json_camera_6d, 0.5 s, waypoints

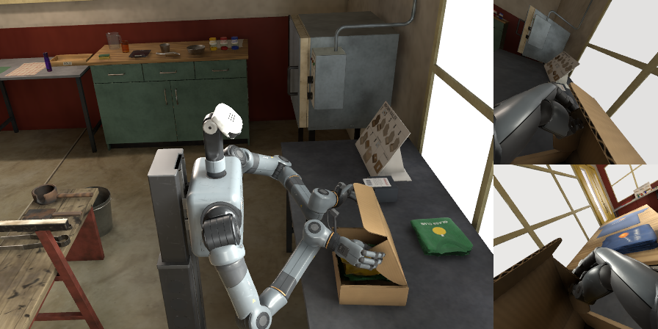R 431 294 1491, 94 21 26, 17 38 -91, 0, tips 19 40 123, 24 57 124, 6 53 124, -13 50 119. L 465 134 1740, 92 38 7, -15 51 -85, 0, tips 17 -40 123, 24 -55 126, 6 -54 124, -13 -52 121. Base. Camera 1210, -4 -87 -48
{"right": {"position": [0.431, 0.294, 1.491], "rotation": [0.288, -0.902, -0.321, 0.169, 0.377, -0.911], "gripper": 0.000, "thumb": [0.019, 0.040, 0.123], "index": [0.024, 0.057, 0.124], "middle": [0.006, 0.053, 0.124], "ring": [-0.013, 0.050, 0.119]}, "left": {"position": [0.465, 0.134, 1.740], "rotation": [0.351, -0.773, -0.528, -0.148, 0.511, -0.847], "gripper": 0.000, "thumb": [0.017, -0.040, 0.123], "index": [0.024, -0.055, 0.126], "middle": [0.006, -0.054, 0.124], "ring": [-0.013, -0.052, 0.121]}, "base": [0.000, 0.000, 0.000]}

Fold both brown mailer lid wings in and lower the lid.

{"right": {"position": [0.418, 0.307, 1.504], "rotation": [0.180, -0.928, -0.326, 0.172, 0.356, -0.919], "gripper": 0.001, "thumb": [0.017, 0.056, 0.116], "index": [0.023, 0.044, 0.120], "middle": [0.006, 0.045, 0.120], "ring": [-0.013, 0.050, 0.119]}, "left": {"position": [0.448, 0.148, 1.744], "rotation": [0.240, -0.808, -0.538, -0.157, 0.514, -0.843], "gripper": 0.001, "thumb": [0.020, -0.058, 0.116], "index": [0.023, -0.039, 0.119], "middle": [0.006, -0.049, 0.122], "ring": [-0.013, -0.050, 0.120]}, "base": [-0.001, 0.000, 0.000]}
